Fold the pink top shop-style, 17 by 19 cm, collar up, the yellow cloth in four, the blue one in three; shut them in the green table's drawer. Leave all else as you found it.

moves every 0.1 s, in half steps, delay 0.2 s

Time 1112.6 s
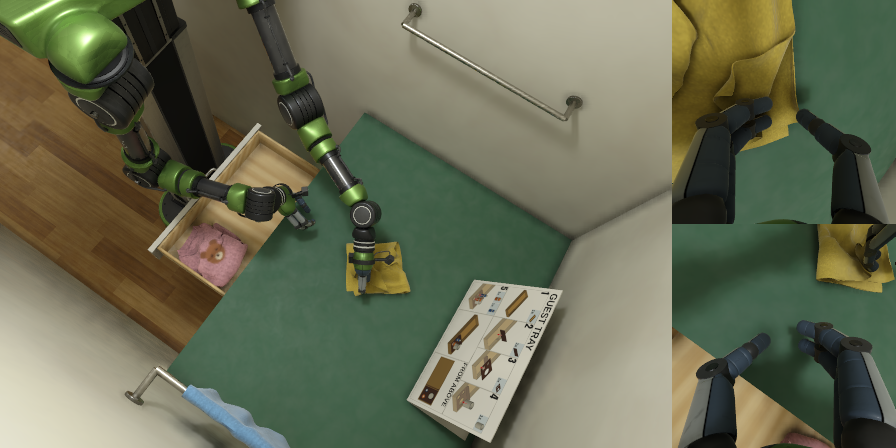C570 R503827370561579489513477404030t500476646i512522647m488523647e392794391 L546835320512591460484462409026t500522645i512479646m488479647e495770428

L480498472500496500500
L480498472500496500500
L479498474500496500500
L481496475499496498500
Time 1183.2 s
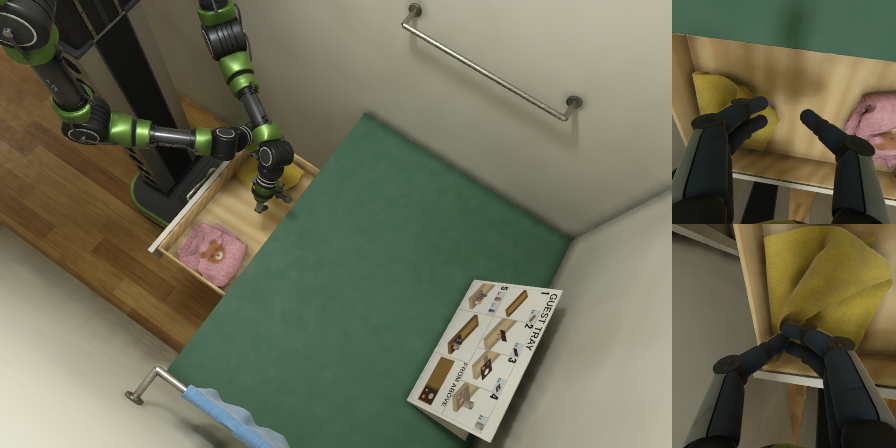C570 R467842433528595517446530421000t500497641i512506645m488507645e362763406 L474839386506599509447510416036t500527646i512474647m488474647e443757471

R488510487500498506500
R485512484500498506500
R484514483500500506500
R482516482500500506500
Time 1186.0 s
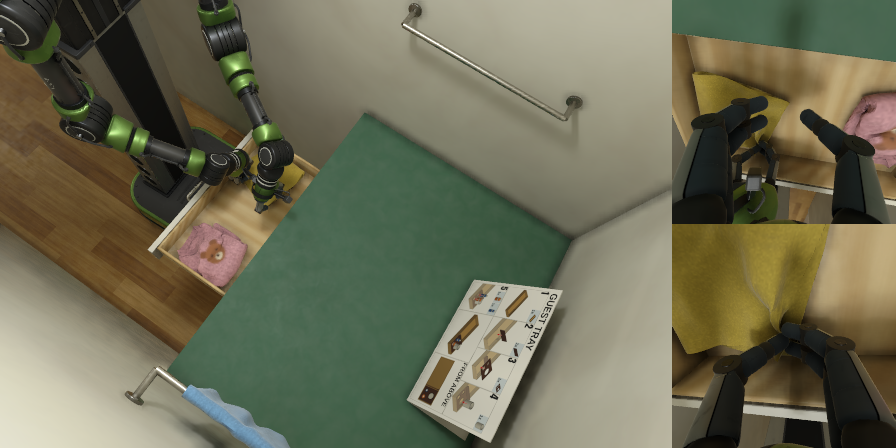C570 R450862418509599513442516420000t500497641i512506645m488507645e362763408 L474839386506599509447510416036t500527646i512474647m488474647e443757471

R498498501t500513493i500488494m500487494
R497498499t500504499i500496498m500495498
R497498497t500491503i500506501m500505501
R496498495t500488504i500508502m500508502
R496498495t500483504i500512502m500512502
R496498495t500491502i500507501m500507501
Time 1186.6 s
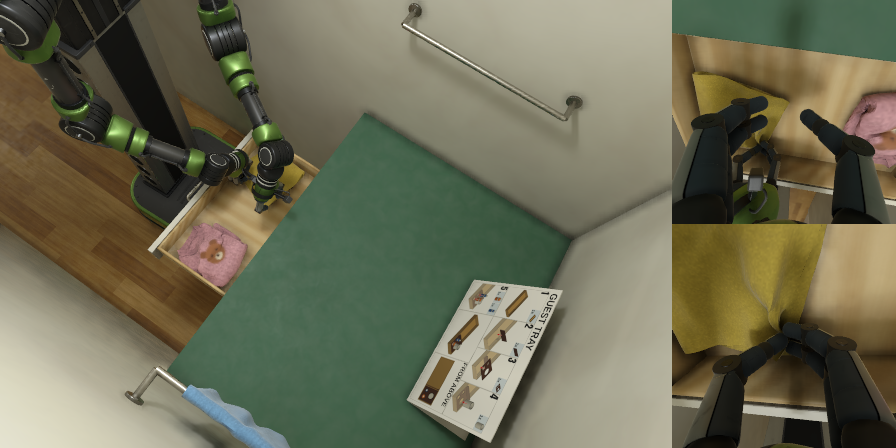C570 R449861418509599513442516420000t500496642i512507645m488508645e362763408 L474839386506599509447510416036t500527646i512474647m488474647e443757471

R496498495t500493500i500507500m500506500
R496498495t500497500
R496498495t500496500i500505500m500505500
R496498495t500496500i500504500
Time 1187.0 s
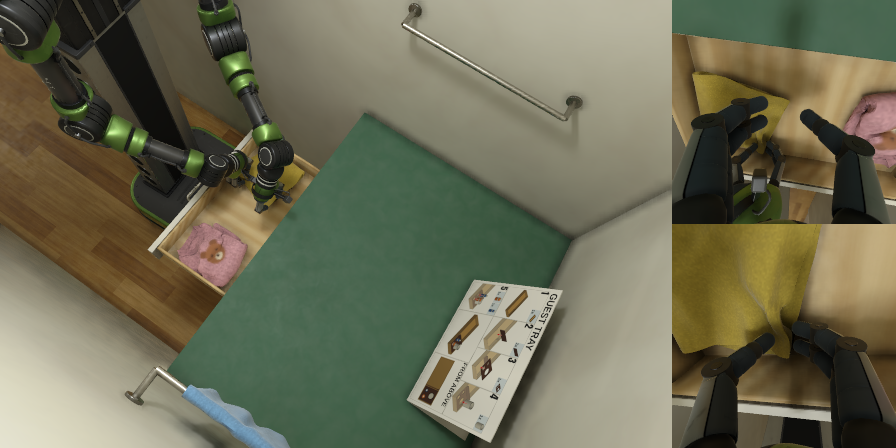C570 R449861417509599513442516420021t500480645i512518646m488518647e361763408 L474839386506599509447510416036t500527646i512474647m488474647e443757471

R496498495t500496500i500504500m500505500
R494498496m500503500
R493498494
R493496492
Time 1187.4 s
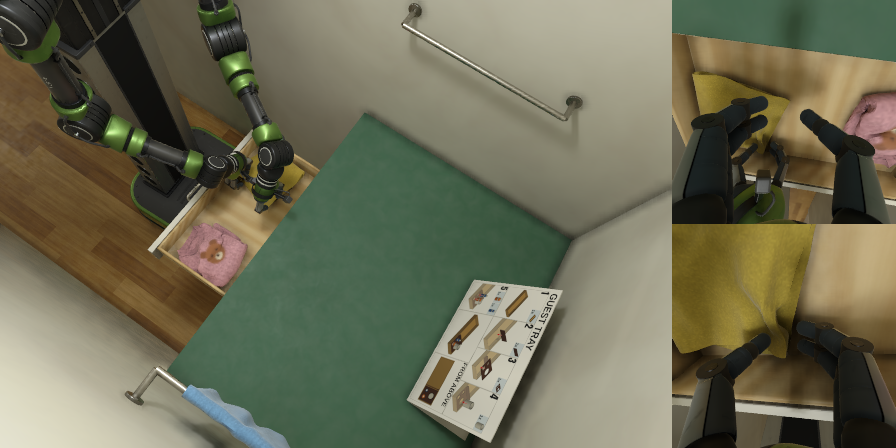C570 R448861416509599513442516420030t500476645i512523646m488523647e361763408 L474839386506599509447510416036t500527646i512474647m488474647e443757471

R490494487
R489492483
R485488478 L500498500
R481482475 L500496500
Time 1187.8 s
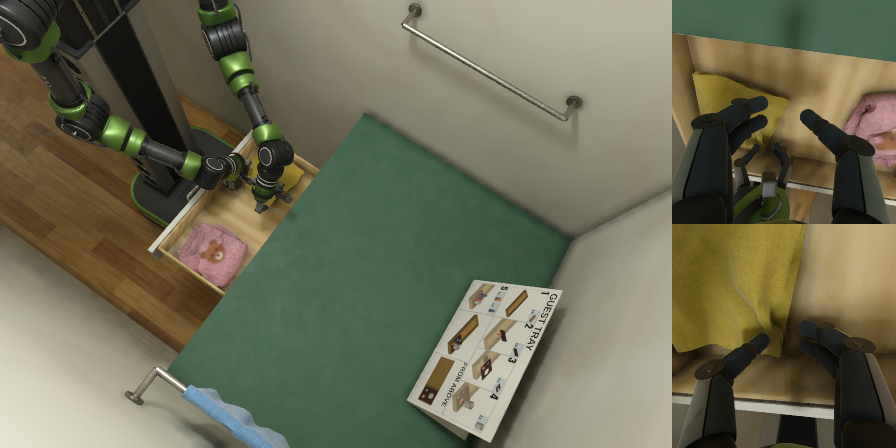C570 R447861414509599513443516420032t500475646i512524646m488524647e360763409 L474839386506599509447510416036t500527646i512474647m488474647e443757471

R482474477 L499490498
R485466478 L498486496
R488458481 L498480496
R489452483 L498478494
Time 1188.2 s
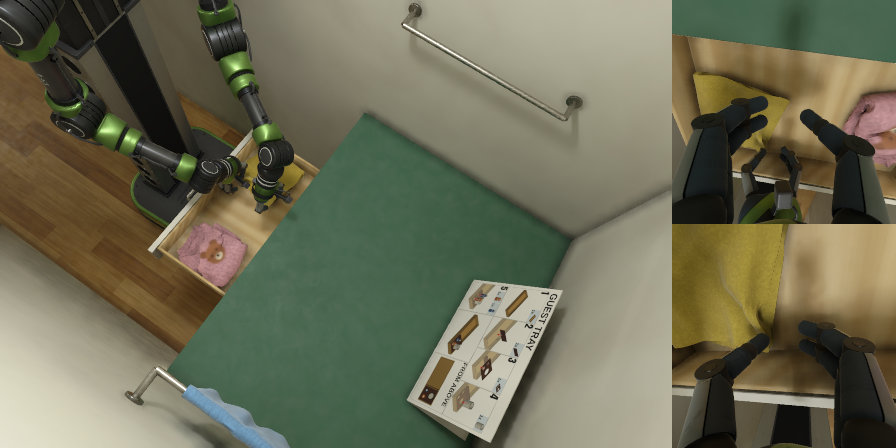C570 R444857410509599513442516420032t500475646i512524646m488524647e357762410 L474838386506599509447510416036t500527646i512474647m488474647e443757470

R490452485 L498476494
R490452487497500499500 L498476494
R488454487497500497500 L500474494
R490454487496500495500 L500474494
